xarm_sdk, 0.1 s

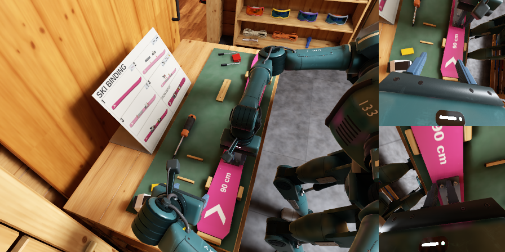R 381 117 63, 0 0 -100, 100 0 0, 22. L 463 318 169, -2 -61 -79, -100 4 0, 72. Base. Camera 338 536 745, 28 -57 -77, -93 -36 -7
right.set_servo_cartesian([381.1, 117.0, 63.0, -179.9, 0.0, 90.2])
right.set_gripper_position(171)
left.set_servo_cartesian([462.6, 318.1, 169.3, 179.9, -38.0, -92.2])
left.set_gripper_position(557)
base.move(0.0, 0.0, 0.0)

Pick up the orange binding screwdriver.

right.set_servo_cartesian([382.4, 112.4, 73.5, -179.8, -0.4, 89.5])
left.set_servo_cartesian([467.8, 306.7, 165.8, 179.9, -38.0, -92.2])
left.set_gripper_position(356)
base.move(-0.1, -0.2, 0.0)
